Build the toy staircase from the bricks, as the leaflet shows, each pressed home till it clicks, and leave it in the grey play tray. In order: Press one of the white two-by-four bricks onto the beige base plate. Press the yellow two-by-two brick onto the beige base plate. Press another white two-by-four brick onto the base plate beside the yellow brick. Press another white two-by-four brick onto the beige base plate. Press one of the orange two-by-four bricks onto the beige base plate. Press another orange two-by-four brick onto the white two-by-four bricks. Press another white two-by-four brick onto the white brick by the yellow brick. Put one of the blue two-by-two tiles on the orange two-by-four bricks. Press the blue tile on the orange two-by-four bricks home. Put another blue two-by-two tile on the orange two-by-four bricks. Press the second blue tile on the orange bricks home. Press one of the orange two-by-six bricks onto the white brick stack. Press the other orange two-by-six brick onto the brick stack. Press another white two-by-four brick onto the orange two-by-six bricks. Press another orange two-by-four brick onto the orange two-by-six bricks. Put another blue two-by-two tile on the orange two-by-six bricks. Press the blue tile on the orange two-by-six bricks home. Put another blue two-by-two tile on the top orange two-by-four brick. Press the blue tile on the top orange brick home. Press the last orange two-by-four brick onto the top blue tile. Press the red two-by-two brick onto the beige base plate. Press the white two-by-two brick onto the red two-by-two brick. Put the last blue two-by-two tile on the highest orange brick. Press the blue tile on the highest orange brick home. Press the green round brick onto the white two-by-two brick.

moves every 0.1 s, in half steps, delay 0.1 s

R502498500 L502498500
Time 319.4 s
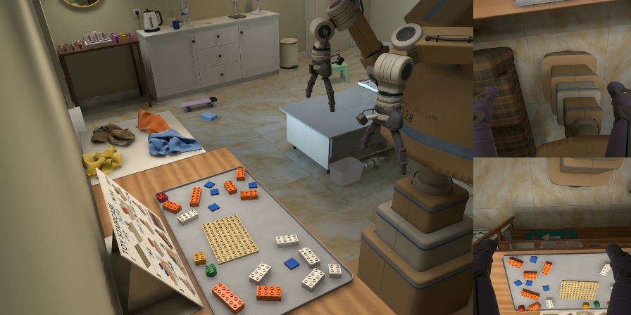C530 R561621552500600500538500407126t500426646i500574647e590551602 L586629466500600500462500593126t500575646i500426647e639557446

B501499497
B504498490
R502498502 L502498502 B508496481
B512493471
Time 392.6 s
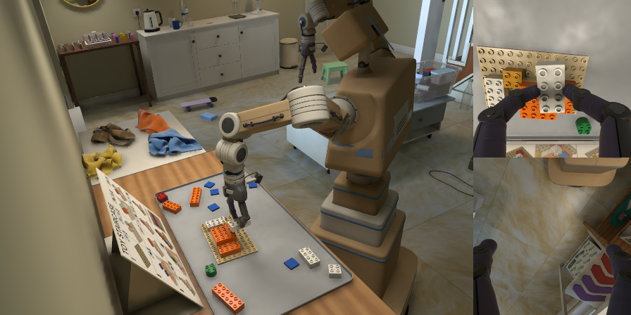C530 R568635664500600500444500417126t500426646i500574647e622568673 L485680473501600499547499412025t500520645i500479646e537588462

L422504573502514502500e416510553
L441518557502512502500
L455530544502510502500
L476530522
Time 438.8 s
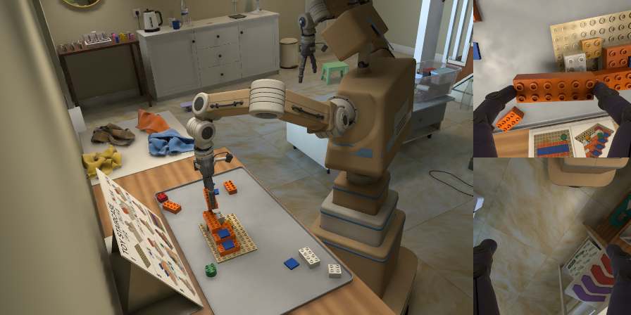C530 R568635664500600500444500417126t500426646i500574647e623568673 L465675497499600501528501404089t500556646i500451647e514589480

L543502436498484498500t500470498i500542491e535496467
L529508457498488498500
L516510477i500541492
L509506491t500471498
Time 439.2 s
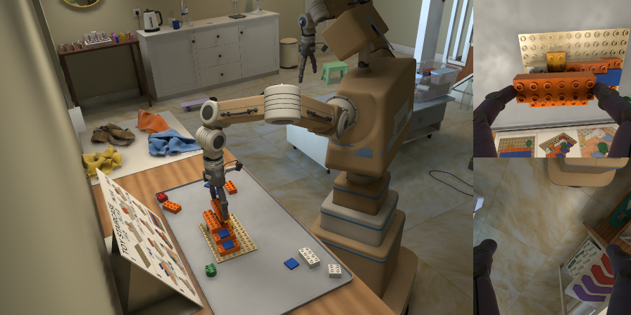C530 R568635664500600500444500417126t500426646i500574647e623568673 L472677485500600501538501407089t500556646i500451647e523589470

L506500498498498500500
hold
hold
L502498504
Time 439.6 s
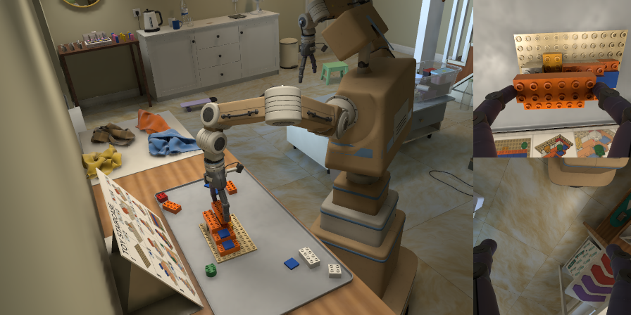C530 R568635664500600500444500417126t500426646i500574647e623568673 L473677485500600500539500408089t500556646i500451647e523590469

L500500506
L500504504
L502508502
L502514500
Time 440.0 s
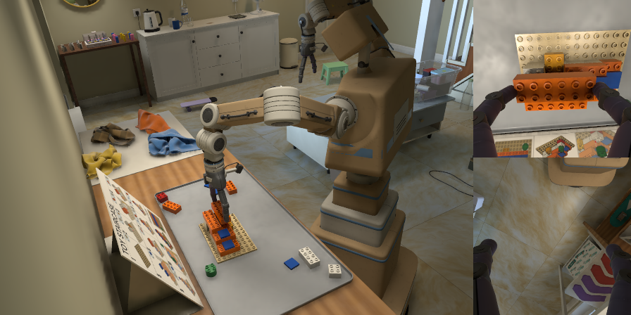C530 R568635664500600500444500417126t500426646i500574647e623568673 L472679485500600499539500408089t500556646i500451647e522590470

L502516500
L504514498
L504508498
L502504500
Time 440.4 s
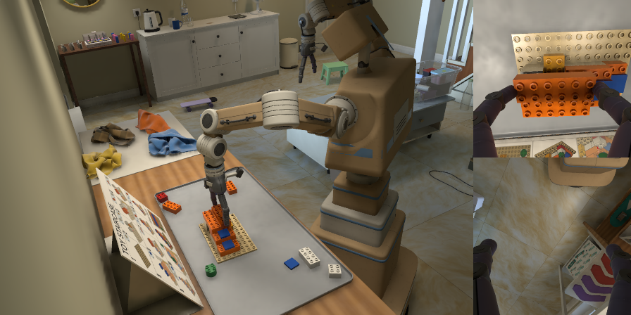C530 R568635664500600500444500417126t500426646i500574647e623568673 L472682485500600500539500408089t500556646i500451647e521592469

hold
hold
L504496500
hold
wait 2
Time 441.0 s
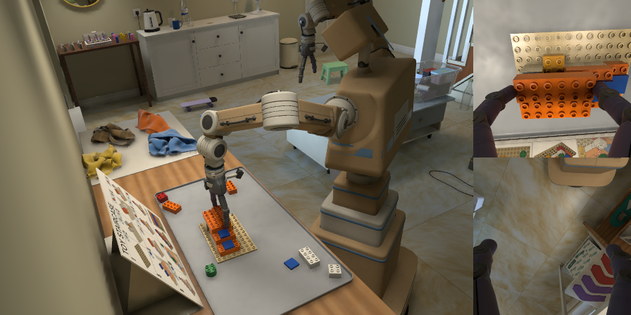C530 R568635664500600500444500417126t500426646i500574647e623568673 L472683485500600500539500408089t500556646i500451647e521593469

L504498500
L504500500
L502502502
L502508502
L502514500
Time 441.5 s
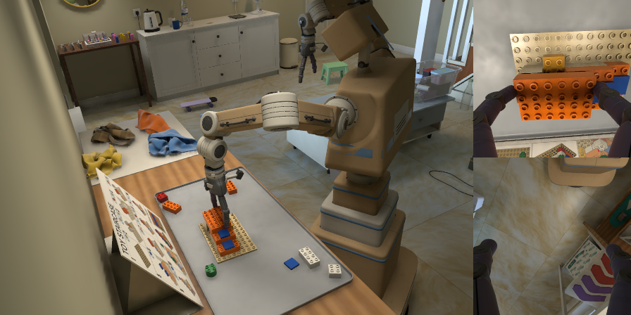C530 R568635664500600500444500417126t500426646i500574647e623568673 L472684485500600499539500408089t500557646i500451647e521594469

L504522500
L504528500t500471499i500539493
L504526500
L504518498t500472499
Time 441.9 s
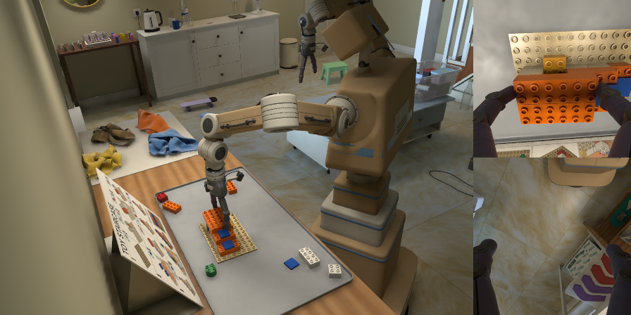C530 R568635664500600500444500417126t500426646i500574647e622568673 L472685485499600499539499408089t500558645i500452646e520595469

L504506498t500473500i500536494
L504494498t500474500i500535495
L504494498
L504494500
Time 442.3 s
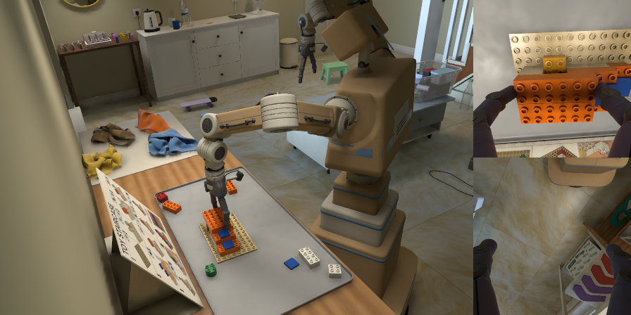C530 R568635664500600500444500417126t500426646i500574647e622568673 L472685485500600500539500408089t500558645i500452646e521595469

L504494500500500500500t500473500i500536494
Li500538493
hold
Lt500479500i500530496
Lt500493501i500510500
L504492502t500501500i500499500
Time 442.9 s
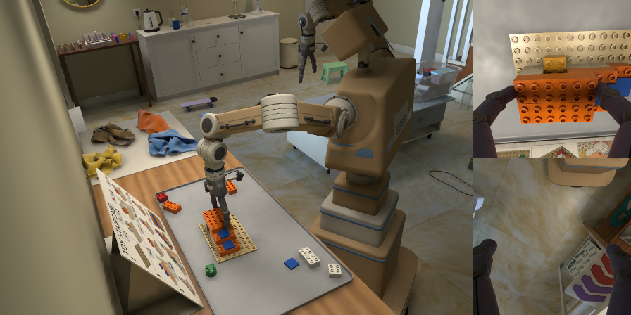C530 R568635664500600500444500417126t500426646i500574647e623568673 L472685485500600500539500408089t500558646i500452646e521594468

Lt500503500i500497500
L502490500t500505500i500495500
L502478500t500510500i500485500
L504466500t500505500i500487500
